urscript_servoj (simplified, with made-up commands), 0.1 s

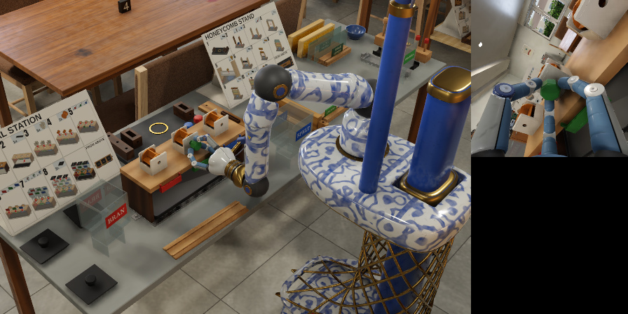R joints -66 63 2 117 -111 92 0, 446 318 188, 100 -4 1, 1 2 -100, 31, tips 0 -22 146, 21 12 146, -21 12 146. Torso joints 586. Base. Camera -670 1358 1342, 53 -58 -62, -73 -68 1
servoj([-1.1526, 1.0939, 0.0281, 2.0410, -1.9366, 1.6037, 0.0076])
rq_move(199)
set_thumb([0.000, -0.022, 0.146])
set_index([0.021, 0.012, 0.146])
set_middle([-0.021, 0.012, 0.146])
set_torso([0.586])
set_base([0.000, 0.000, 0.0000])

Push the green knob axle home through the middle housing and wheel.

servoj([-1.1532, 1.0895, 0.0280, 2.0430, -1.9357, 1.6038, 0.0050])
rq_move(191)
set_thumb([0.000, -0.026, 0.146])
set_index([0.024, 0.014, 0.146])
set_middle([-0.025, 0.014, 0.146])
